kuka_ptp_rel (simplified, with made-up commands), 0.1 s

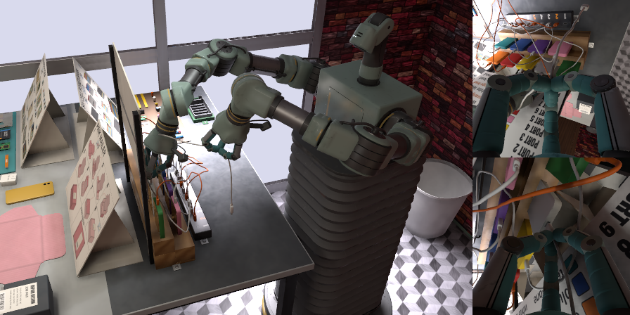R joints 110 15 -113 63 124 -87 83, 685 -132 247, 32 -8 -94, 93 -19 33, 0, tips 0 -6 146, 9 5 147, -6 4 147. L joints 115 24 -90 79 -90 96 135, 551 31 387, 10 -43 -90, -25 86 -44, 0, tips 0 7 134, 7 -4 133, -7 -4 134. Torso joints 371. Base. Camera 1034 944 1116, -41 -70 -59, -87 49 3

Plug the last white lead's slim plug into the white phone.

R: PTP_REL {A1 -0.18, A2 0.02, A3 -0.04, A4 0.16, A5 -0.24, A6 0.21, A7 0.11}
L: PTP_REL {A1 -0.02, A2 -0.04, A3 -0.02, A4 -0.10, A5 0.00, A6 0.02, A7 -0.07}
